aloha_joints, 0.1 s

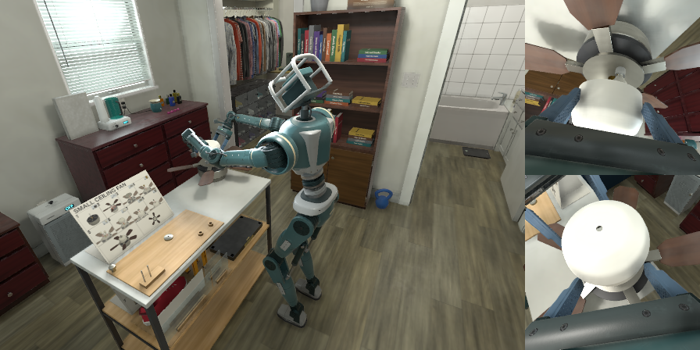R joints 74 10 -47 38 -100 77 -57, 674 -68 208, 18 60 -78, 96 -28 0, 102. L joints 73 8 -45 37 78 -77 123, 675 51 209, 18 -61 -77, 96 27 1, 103. Torso joints 432. Base. Camera -512 1112 906, 50 -71 -49, -83 -56 -4
[1.281, 0.141, -0.784, 0.647, 1.369, -1.340, 2.141, 0.93, 1.290, 0.179, -0.826, 0.663, -1.740, 1.351, -0.992, 0.92, 0.432, 0.000, 0.000, 0.000]

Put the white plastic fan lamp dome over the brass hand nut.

[1.255, 0.124, -0.783, 0.643, 1.366, -1.308, 2.128, 0.92, 1.265, 0.173, -0.826, 0.663, -1.730, 1.328, -1.009, 0.92, 0.432, 0.000, 0.000, 0.000]
